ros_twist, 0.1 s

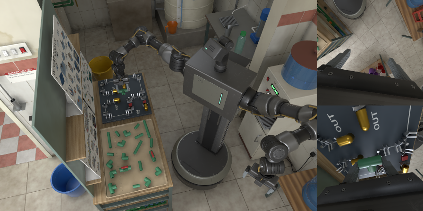R 250 -630 112, 15 16 -98, -75 66 -1, 63. L 419 446 400, 0 0 -100, 0 100 0, 110. Camera 974 367 1549, -44 -39 -81, -63 78 -3

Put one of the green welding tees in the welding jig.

right_twist: {linear: {x: -0.157, y: -0.168, z: -0.006}, angular: {x: 0.00, y: 0.00, z: 0.00}}
right_gripper: {position: 0.052}
left_twist: {linear: {x: -0.001, y: 0.001, z: 0.000}, angular: {x: 0.00, y: 0.00, z: 0.00}}
left_gripper: {position: 0.110}
